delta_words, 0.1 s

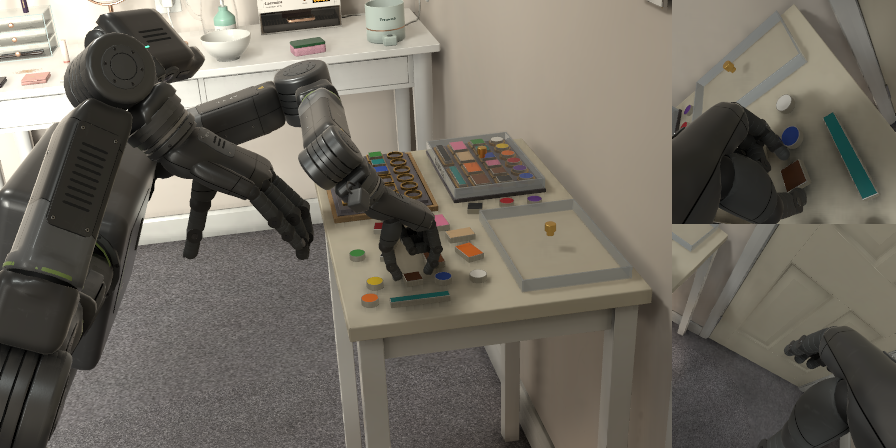R -130 421 835, 0 100 0, 100 0 2, 96, tips 15 -12 123, 21 106 124, 4 106 125, -13 107 122, -28 104 102. L 63 661 1183, 2 100 1, -98 2 -17, 19, tips 15 -23 125, 15 -70 125, 7 -43 73, -10 -41 66, -22 -39 60. Base. Camera 684, -4 44 90, 100 8 0

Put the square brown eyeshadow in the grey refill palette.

R right 0 tipaway 0 L down 8t500501500i500500500m500500500l500500500 B500500500
